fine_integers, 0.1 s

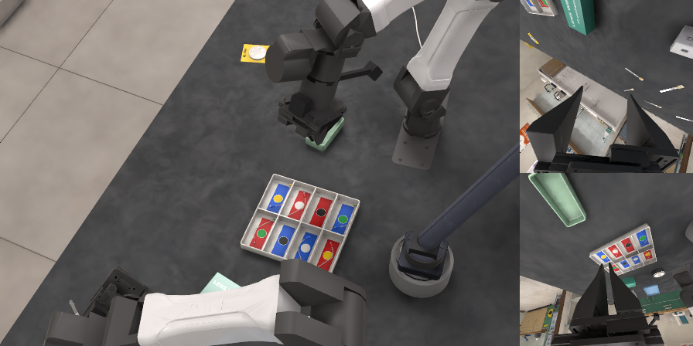R 216 -143 106, 13 35 -93, -91 41 2, 9. L 368 260 112, 40 -61 -69, 39 79 -48, 75. Camera -13 708 1282, 21 -53 -82, -95 -31 -4
21567,-14296,10583,-15233,23692,3247,942,36827,26016,11154,3490,24609,-8101,7500

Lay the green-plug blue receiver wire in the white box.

24231,-17284,12232,-16654,22577,3451,987,36832,25999,11155,3494,24611,-8103,7500
